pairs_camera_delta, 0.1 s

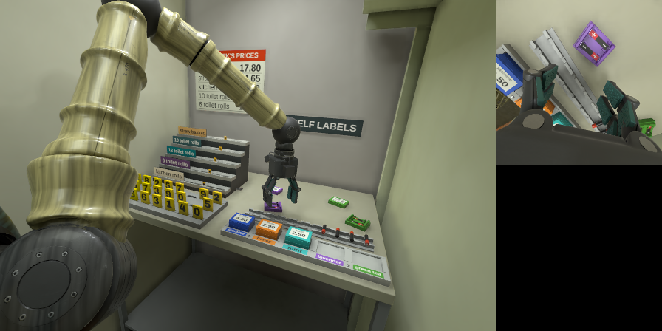R 108 113 767, -4 96 29, 95 -6 32, 80. Camera 1249, 4 -95 -30

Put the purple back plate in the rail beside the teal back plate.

position x=-7 y=-8 z=+28 rotation rx=+0.1 ry=+9.1 rz=+2.7
